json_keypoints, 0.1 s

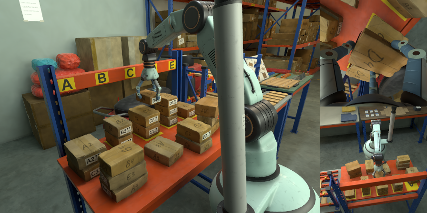R 514 -49 229, 0 1 -100, 100 3 0, 93, tips 0 -56 147, 48 25 147, -47 24 147. Base. Camera -238 573 545, 68 -63 -37, -68 -73 -2
{"arm": {"points": [514.5, -49.3, 348.7, 457.7, -50.4, 228.9, 570.5, -46.8, 228.5], "thumb": [0.0, -56.1, 147.0], "index": [48.3, 25.3, 146.7], "middle": [-46.8, 23.8, 146.6]}, "base": [0.0, 0.0, 0.000]}

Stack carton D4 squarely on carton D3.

{"arm": {"points": [522.3, -109.4, 356.7, 473.2, -110.8, 236.8, 571.1, -108.1, 236.6], "thumb": [0.0, -55.1, 147.0], "index": [35.7, 22.6, 145.8], "middle": [-33.8, 21.8, 145.6]}, "base": [0.0, -0.1, 0.000]}
